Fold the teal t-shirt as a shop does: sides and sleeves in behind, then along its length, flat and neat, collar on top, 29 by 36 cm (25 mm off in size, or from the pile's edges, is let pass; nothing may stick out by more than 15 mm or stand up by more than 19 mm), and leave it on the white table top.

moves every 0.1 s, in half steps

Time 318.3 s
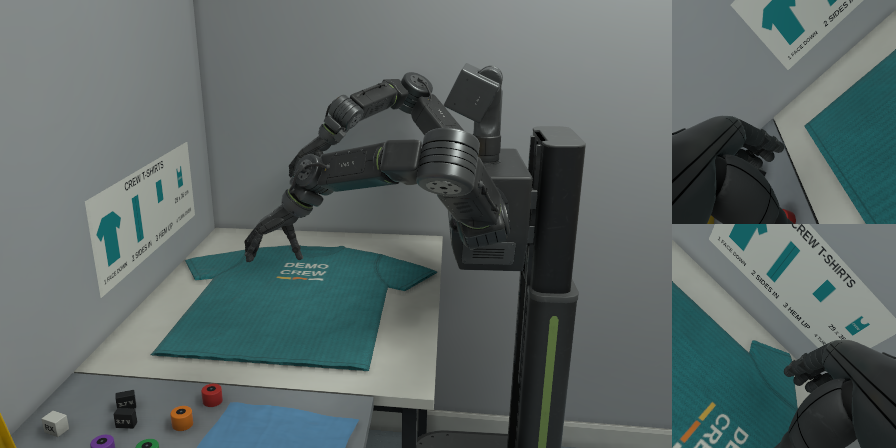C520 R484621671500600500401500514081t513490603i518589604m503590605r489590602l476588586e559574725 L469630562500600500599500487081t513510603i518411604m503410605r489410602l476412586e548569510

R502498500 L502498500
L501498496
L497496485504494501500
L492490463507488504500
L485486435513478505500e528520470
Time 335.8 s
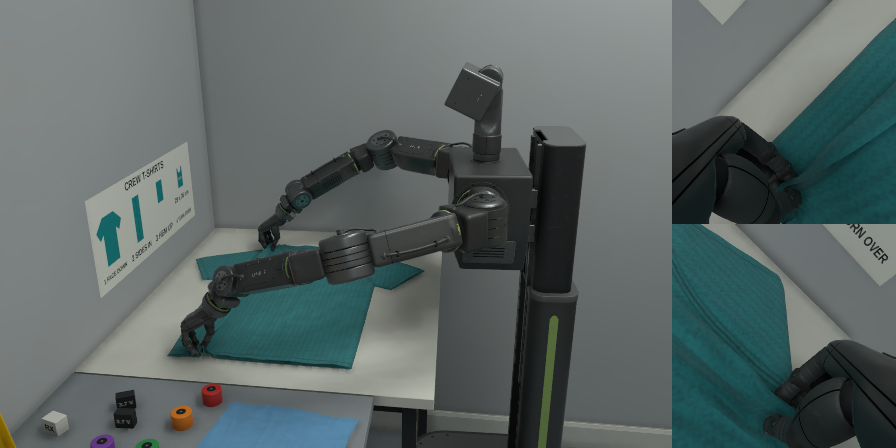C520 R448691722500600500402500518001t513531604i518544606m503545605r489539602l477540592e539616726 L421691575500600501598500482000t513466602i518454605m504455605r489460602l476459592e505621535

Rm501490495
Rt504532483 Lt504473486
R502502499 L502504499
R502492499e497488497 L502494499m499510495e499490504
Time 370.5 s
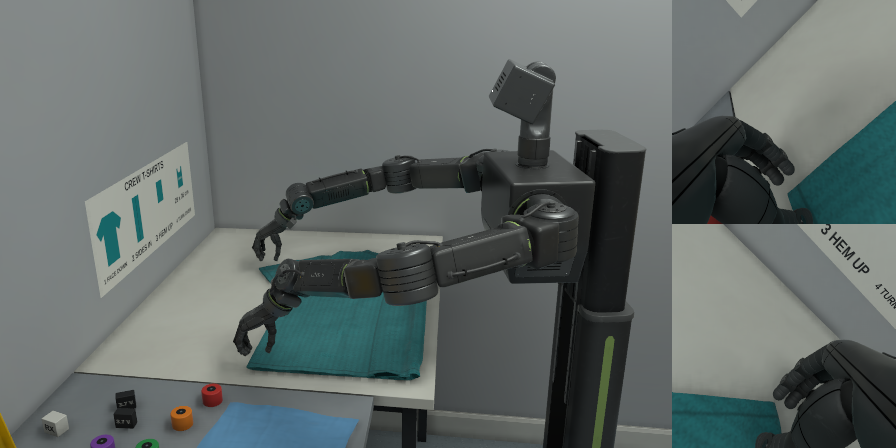C520 R451682684500600500402500518030t512518604i517560606m503561605r490561602l477563592e548625691 L456683559500600500598500482030t513482604i517439605m503440606r489439602l476437592e531616503

R502508499 L504508499
R502514499 L505514497
R500520498 L505520497
R500526498 L503526495
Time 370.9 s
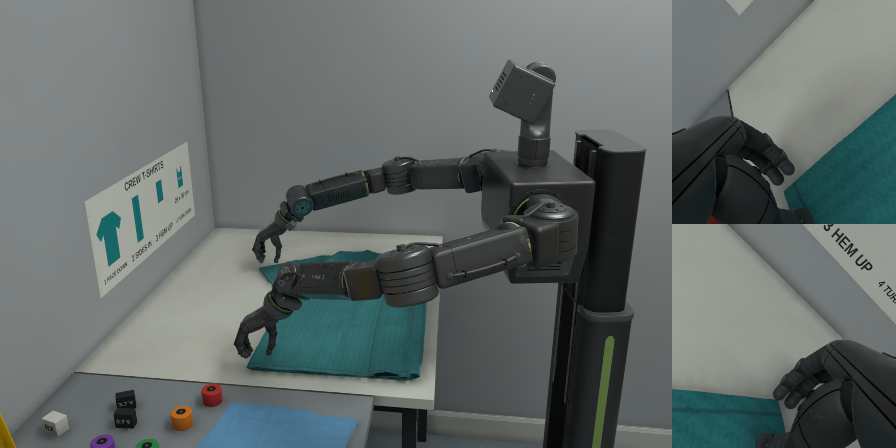C520 R451684684500600500402500518030t512518604i517560606m503561605r490561602l477563592e548626691 L457684559500600500598500482030t513482604i517439605m503440606r489439602l476437592e531617503

R502530499 L503530495
R502530499 L503530495
R502528499 L505528497
R502522499 L505522497
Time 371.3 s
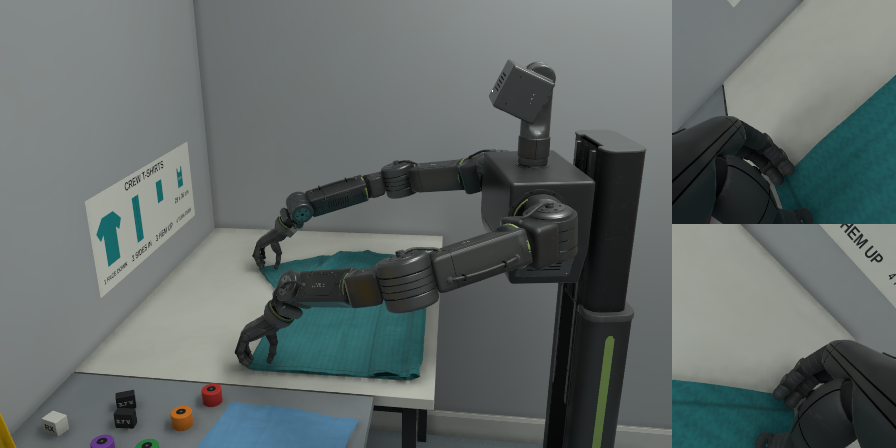C520 R451689684500600500402500518030t512518604i517560606m503561605r490561602l477563592e547628689 L457689558500600500598500482030t513482604i517439605m503440606r489439602l476437592e531620503

R502516499 L503516497
L503510497
R502506499 Lm500499500
Ri501501499 Lt499500500
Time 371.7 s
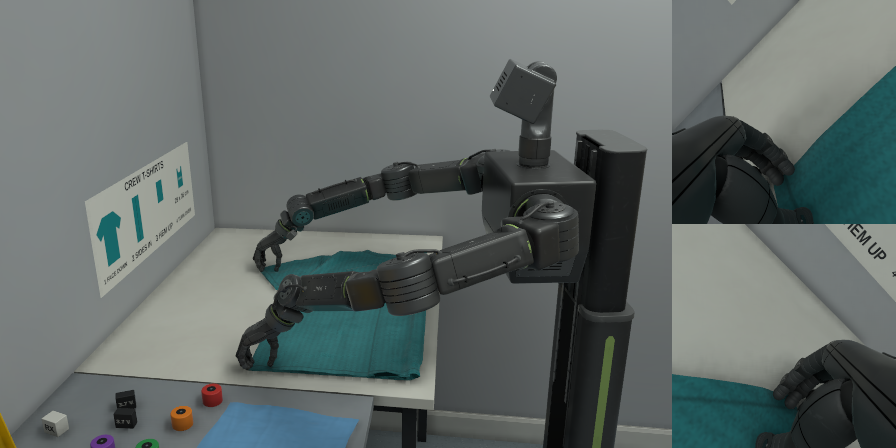C520 R451691684499600500402499518030t512518604i517560606m503561605r490561602l477563592e547629689 L457691558499600500598501482029t513482604i517439605m504440605r489439602l476437592e531621504

hold
hold
Lt499501501
Rt500503500i500499500m500497500r500497500l500499500 Lt499499501i500503500m500502501r500503500l501503500
Rt500505500i500497501m500495500r500495500l500497500 Lt499496500i500506500m500504500r500505500l501505500
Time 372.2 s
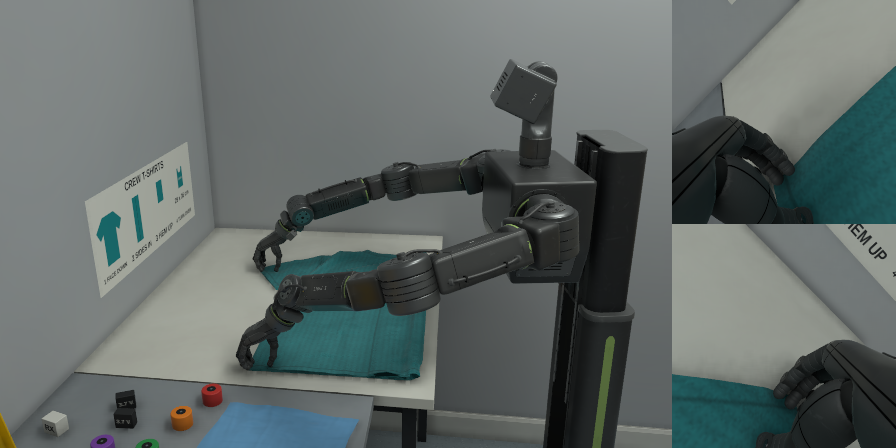C520 R451691684500600500402500518029t512519604i518560605m503560605r490560602l477562592e546629689 L457691558500600500598500482028t513481605i517440606m504440605r489440602l477439592e531621504

Lt499495500m500505500
Rt500505500i500497500m500495500r500495500l500496500 Lt499495500i500506500m500505500r500505500l500505500
Rt500504500i500495500m500495500r500495500l500495500 Lt499495500i500506500m500505500r500505500l500505500
Rt500504500i500495500m500495500r500495500l500495500 Lt500495500i500506500m500505500r500505500l500505500
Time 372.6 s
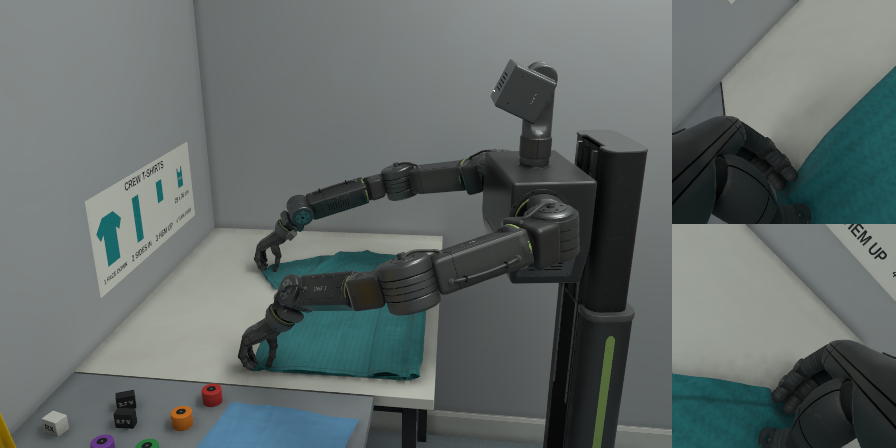C520 R451691684500600500402500518019t512523605i518556605m503554605r490553602l477557592e546629688 L457691558500600500598500482018t513478605i517448606m504447605r489447602l477445592e531621504

Rt501505500i500496500m500495500r500495500l500494500 Lt500494500i500506500m500505500r500505500l500506500
Rt501505500i500495500m500495500r500495500l500494500 Lt500494499i500506499m500505500r500505500l500506500
Rt501505500i500495500m500495500r500495500l500494500 Lt500493499i500506499m500505500r500505500l500506500
Rt500506500m500495500r500495500l500494500 Lt500493499i500506500m500505500r500505500l500506500
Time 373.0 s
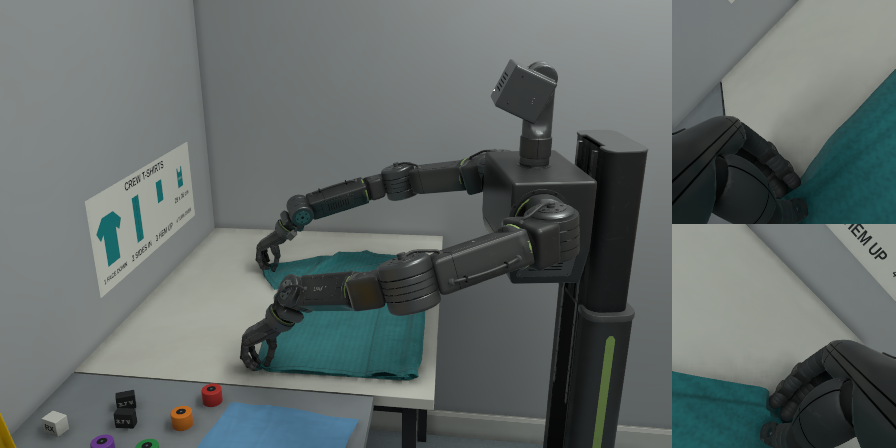C520 R451691684500600500402500518010t512527605i518550605m503548605r490547602l477550592e546629688 L457691558500600500598500482007t513473605i518454605m504453605r489452602l477452592e531621504

Rt500506500i500495500m500495500r500495500l500494500 Lm500504500r500505500l500506500
Rt500506500i500495500m500495500r500495500l500494500 Lt500495500i500505499m500504500r500505500l500506500
Rt500507499i500495500m500495500r500495500l500494499 Lt500498500i500506498m500505500r500505500l500505500
Rt501508499i500495500m500495500r500495500l501494499 Lt500499500r500506500
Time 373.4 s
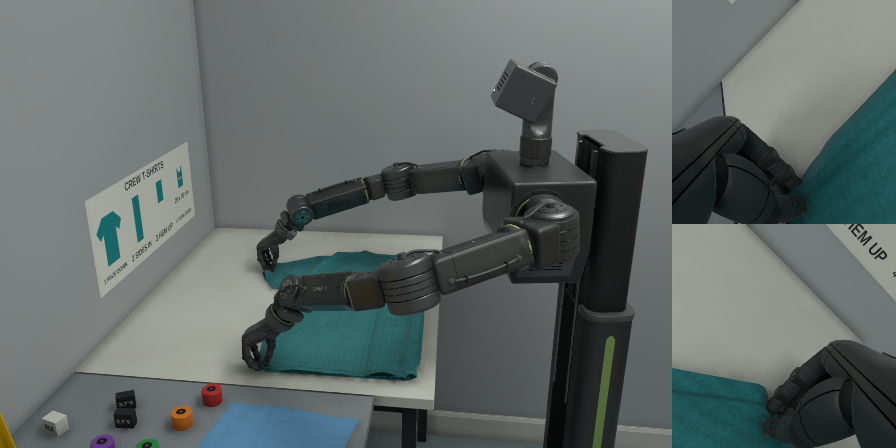C520 R451691684500600500402500518000t512531605i518545606m503543605r490542602l476543592e546629688 L457691558500600500598500482002t513472605i518457606m504457605r489458602l476459592e531621504

Rt501508499i500495499m500495500r500496500 Lm500505500
Rt501503500i500494499 Lt500491498i499504499m500501499
Rt501511496m500497498 Lt502478492i498510496m500504497
Rt503524490i498488495m501493496 Lt504467484i498517492m501507495
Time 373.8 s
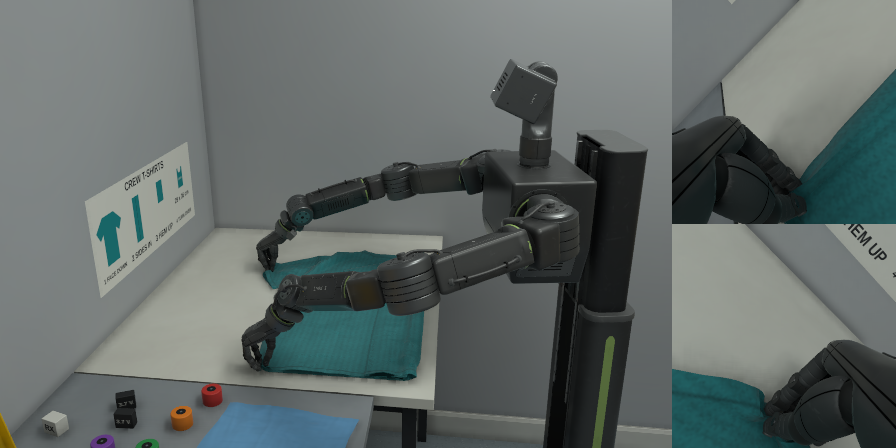C520 R451691684500600500402500518000t512532606i518542605m503541606r490538602l477540591e546629688 L457691558500600500598500482000t512471605i517458605m503458605r489462602l477460592e531621504

Rt505536481i497482491m501490494 Lt505464481i498519490m501509495
Rt506538479i498481490m501489494
hold
hold
hold
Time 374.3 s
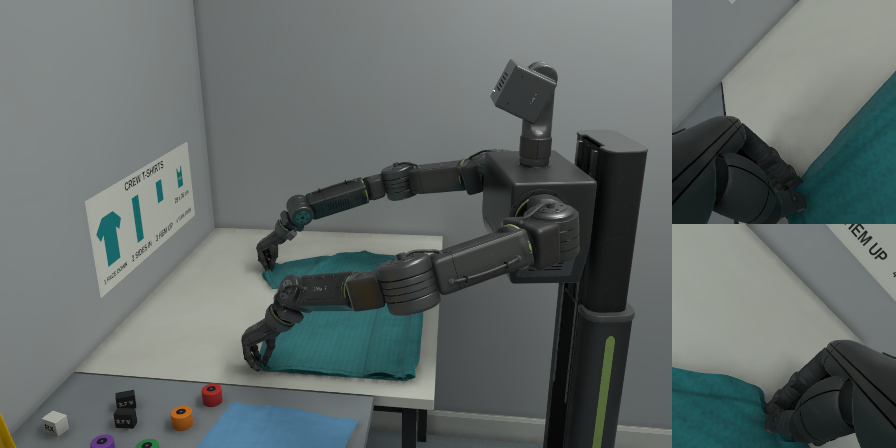C520 R451691684500600500402500518000t512534605i518543606m504540606r490538602l477539591e546629688 L457691558500600500598500482000t514469605i518457606m507458605r489462602l477460592e531621504

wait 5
R502500500500500502500 L502502500501500502500
R500496500501500504500 L500498500501500504500
R498488501502500509500 L500490502502500509500
R496480501503500513500 L498482501503500513500
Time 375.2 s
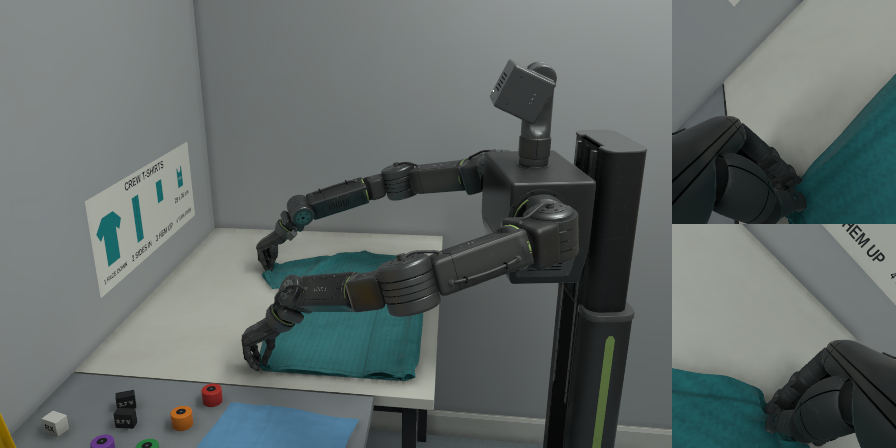C520 R450690684498600501402498518000t512534605i518543606m504540606r490538602l477539591e547629689 L457690558498600501598502482000t514469605i519457606m507458605r489462602l477460592e532621503

R491476502502502517500 L496480501505500515500
R489476502504500519500 L492480500504500517500
R485480505504500517500 L487486501504500517500
R479486503504500517500 L483490502504500517500
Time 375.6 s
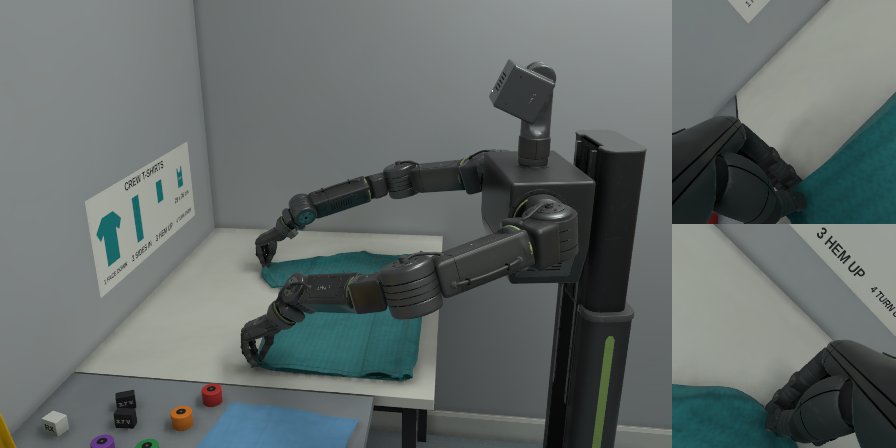C520 R448687685490599502402490518000t512534605i518543606m504540606r490538602l477539591e549629691 L456688558490599502598510482000t514469605i519457606m507458605r489462602l477460592e533621501

R474490506503500515500 L479492503504500517500
R470490507503500515500 L476494505504500517500
R467492509504500517500 L472494506502500517500e494510517
R465492510504500517500 L470496507503500515500
